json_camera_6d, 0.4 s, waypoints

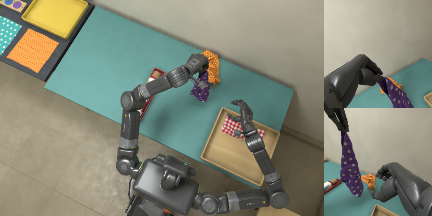R 355 6 1340, -45 -26 85, 32 -94 -12, 46, tips 15 16 124, 21 77 125, 4 77 125, -13 77 122, -28 80 109. L 201 -187 1228, 39 11 91, -48 87 10, 0, tips 15 -39 125, 21 -51 126, 4 -47 126, -12 -47 122, -27 -49 110. Base. Camera 1626, 1 -28 -96
{"right": {"position": [0.355, 0.006, 1.340], "rotation": [-0.832, -0.221, -0.509, 0.321, -0.940, -0.116], "gripper": 0.046, "thumb": [0.015, 0.016, 0.124], "index": [0.021, 0.077, 0.125], "middle": [0.004, 0.077, 0.125], "ring": [-0.013, 0.077, 0.122], "little": [-0.028, 0.080, 0.109]}, "left": {"position": [0.201, -0.187, 1.228], "rotation": [0.789, 0.472, -0.394, -0.475, 0.875, 0.096], "gripper": 0.000, "thumb": [0.015, -0.039, 0.125], "index": [0.021, -0.051, 0.126], "middle": [0.004, -0.047, 0.126], "ring": [-0.012, -0.047, 0.122], "little": [-0.027, -0.049, 0.110]}, "base": [0.000, 0.000, 0.000]}

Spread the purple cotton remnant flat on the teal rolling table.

{"right": {"position": [0.353, 0.006, 1.339], "rotation": [-0.833, -0.220, -0.508, 0.320, -0.940, -0.118], "gripper": 0.046, "thumb": [0.015, 0.016, 0.124], "index": [0.021, 0.077, 0.125], "middle": [0.004, 0.077, 0.125], "ring": [-0.012, 0.078, 0.122], "little": [-0.028, 0.080, 0.109]}, "left": {"position": [0.199, -0.187, 1.227], "rotation": [0.789, 0.472, -0.394, -0.475, 0.875, 0.097], "gripper": 0.000, "thumb": [0.016, -0.055, 0.120], "index": [0.020, -0.043, 0.123], "middle": [0.005, -0.044, 0.124], "ring": [-0.012, -0.048, 0.122], "little": [-0.027, -0.049, 0.110]}, "base": [-0.044, 0.112, 0.000]}
